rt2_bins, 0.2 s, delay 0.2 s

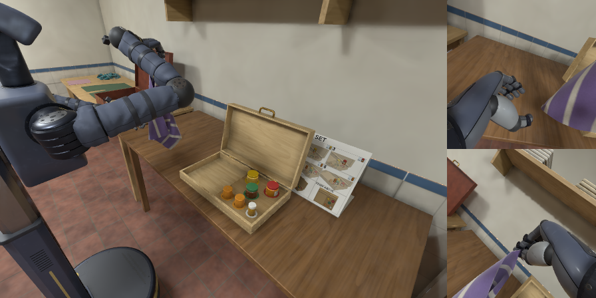R 540 49 554, 54 19 -82, 77 28 57, 0, tips 12 47 123, 23 50 126, 3 52 126, -12 47 122, -28 49 109. L 493 233 189, 22 -79 -57, -97 -26 0, 45, tips 15 -17 124, 21 -77 125, 4 -77 125, -12 -78 122, -28 -79 109. Base. Camera -29 -849 708, 65 56 -51, 66 -75 2

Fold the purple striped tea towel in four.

0 128 128 128 128 128 128 254 128 128 128 128 128 128 128 128 128 128 128 128 128 128 128 128 128 128 128 128 128 135 128 128 128 128 128 128 128 128 128 128 128 128 128 128 128 128 128 128
